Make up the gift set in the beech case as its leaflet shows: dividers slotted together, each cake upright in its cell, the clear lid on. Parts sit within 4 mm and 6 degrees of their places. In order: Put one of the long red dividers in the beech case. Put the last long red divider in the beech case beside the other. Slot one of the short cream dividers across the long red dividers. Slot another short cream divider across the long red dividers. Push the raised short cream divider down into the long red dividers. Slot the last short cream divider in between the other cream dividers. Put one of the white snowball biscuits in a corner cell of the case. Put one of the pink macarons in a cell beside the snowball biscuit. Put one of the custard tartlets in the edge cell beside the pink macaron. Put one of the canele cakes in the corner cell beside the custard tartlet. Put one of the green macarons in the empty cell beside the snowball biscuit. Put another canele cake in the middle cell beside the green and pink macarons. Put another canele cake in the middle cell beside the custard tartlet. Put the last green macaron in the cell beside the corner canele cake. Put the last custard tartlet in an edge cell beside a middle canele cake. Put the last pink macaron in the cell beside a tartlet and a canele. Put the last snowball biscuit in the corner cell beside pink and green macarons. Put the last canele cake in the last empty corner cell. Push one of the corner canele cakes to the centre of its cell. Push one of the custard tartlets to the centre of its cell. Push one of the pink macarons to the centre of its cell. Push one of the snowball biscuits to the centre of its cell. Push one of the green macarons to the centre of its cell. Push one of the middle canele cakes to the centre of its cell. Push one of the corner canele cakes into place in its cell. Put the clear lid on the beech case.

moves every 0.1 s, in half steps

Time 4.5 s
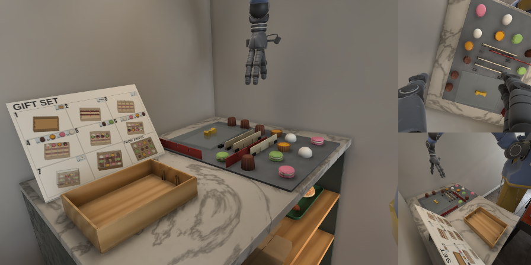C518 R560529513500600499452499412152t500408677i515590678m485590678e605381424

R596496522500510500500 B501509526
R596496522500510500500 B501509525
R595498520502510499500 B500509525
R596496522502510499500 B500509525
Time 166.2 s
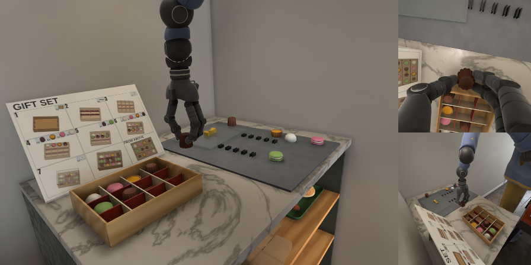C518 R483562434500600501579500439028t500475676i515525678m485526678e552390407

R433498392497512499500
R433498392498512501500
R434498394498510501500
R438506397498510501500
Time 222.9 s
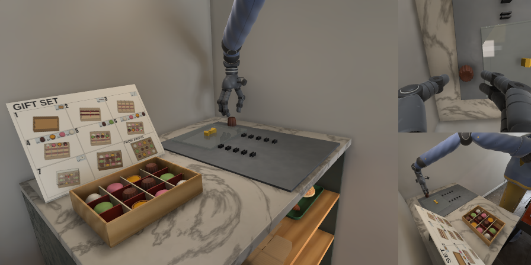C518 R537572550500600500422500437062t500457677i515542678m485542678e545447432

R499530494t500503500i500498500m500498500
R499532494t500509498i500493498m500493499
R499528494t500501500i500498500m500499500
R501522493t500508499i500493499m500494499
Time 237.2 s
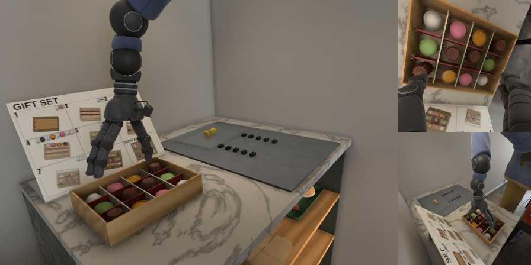C518 R444566400489598483446479418152t500408676i515591678m485590679e535404415

R430500468502532499500e460544518
R443506470502524499500
R468520480502512499500
R487532491501504502500
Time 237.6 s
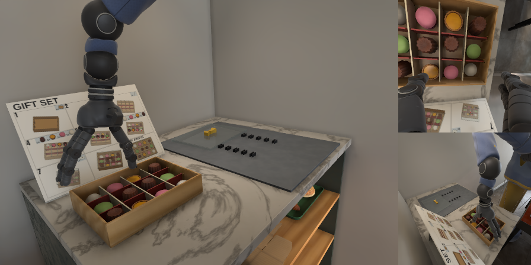C518 R432569395488598486432482429152t500408676i515591678m485590679e528412418

R498536496
R501530497
R504520498
R504512498
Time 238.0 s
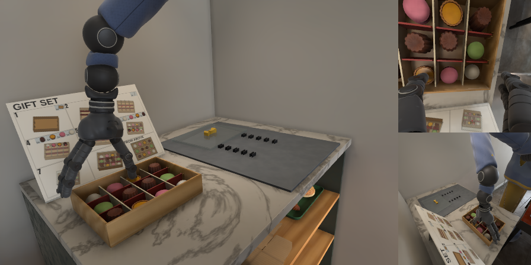C518 R431576394487598486432481429152t500408676i515591678m485590679e526418420

R504506498
hold
Rt500501501
hold
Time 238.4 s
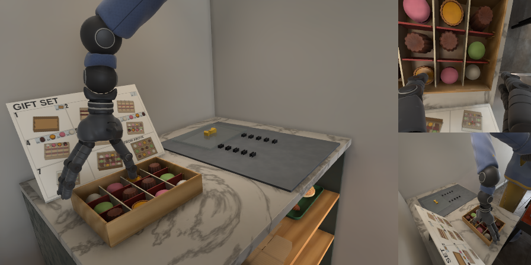C518 R431576394488598487432483429152t500407676i515591678m485590679e525418420

hold
R505500497
R508498498
R511498499
R513498498
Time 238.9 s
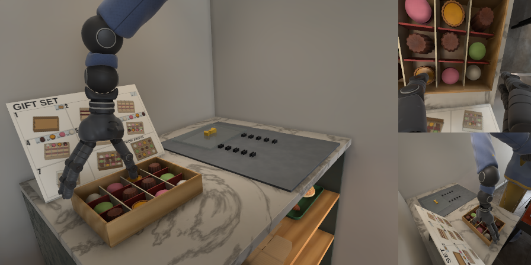C518 R432576395488598487432483429152t500408677i515591678m485590679e525418420

R512498496
R510500497
hold
R505496497
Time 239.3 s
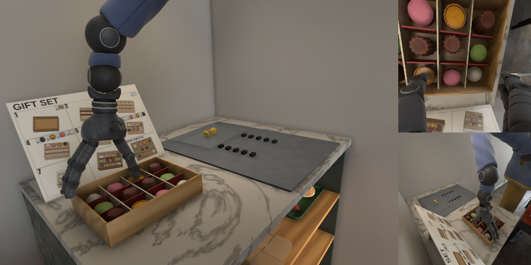C518 R434576394488598487432482429152t500408677i515591678m485590679e526417420

R504482498
R504464498496502502500
R504452498497502504500
R504452498497500504500
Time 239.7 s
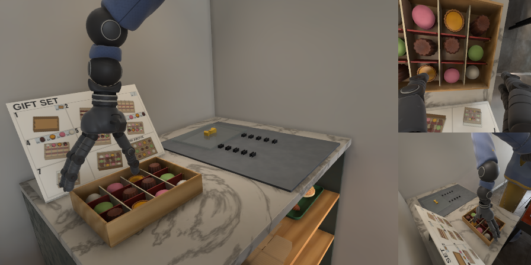C518 R434570394486598486432480430152t500408677i515591678m485590679e529413419

R504470498
R504488498
hold
hold
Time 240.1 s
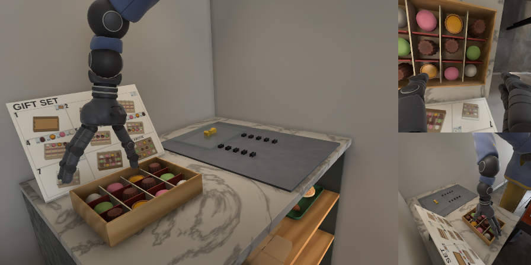C518 R434567394486598485432479430152t500408677i515591678m485590679e531410418

R489496487
R474494475
R455494462502500499500e456532506
R444498454501500497500
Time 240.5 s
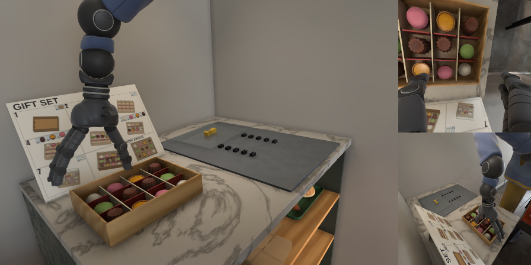C518 R428566390486598485432480429152t500408677i515591678m485590679e527413418

R453514463
R473530478502500499500
R492536488
R500534496
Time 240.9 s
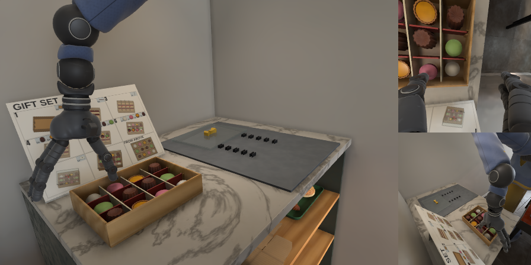C518 R421572385488598486432481429152t500408677i515591678m485590679e519423421

R503524496
R502514499
R502506499
hold
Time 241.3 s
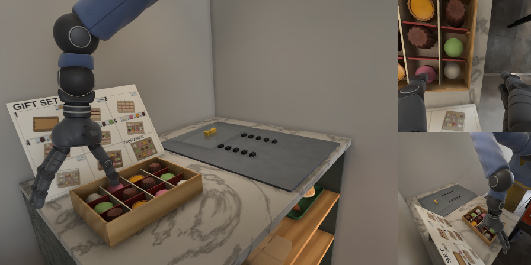C518 R421575385488598487432482429152t500407677i515591678m485590679e518426422

Rt500501500
hold
hold
R504502496
R506500490
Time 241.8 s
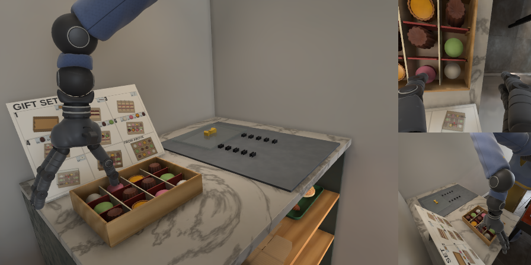C518 R421576385488599488431483429152t500407676i515591678m485590679e517426422

R508498489
R508498489t500502501
R508498489
R508500489t500503501
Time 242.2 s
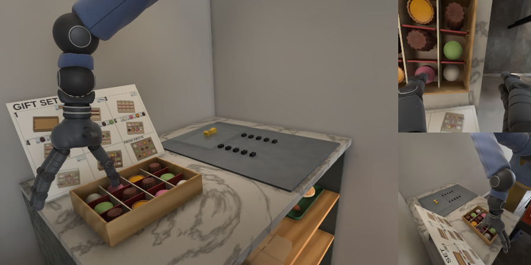C518 R422575383488598487432482429152t500407676i515591678m485590679e518426422

hold
R504496494
R503482496t500503502
R504466498496502504500
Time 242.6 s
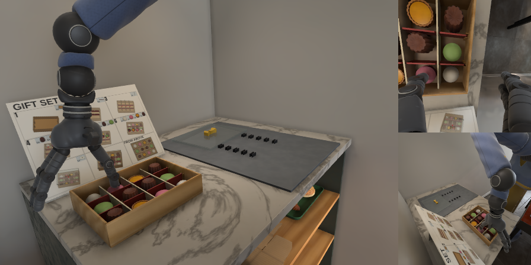C518 R423575382488598487432482429152t500409677i515591678m485590679e518425421

R504454498t500500501e521466492
R505454497497500504500t500499499
R504470498
Rt500499499
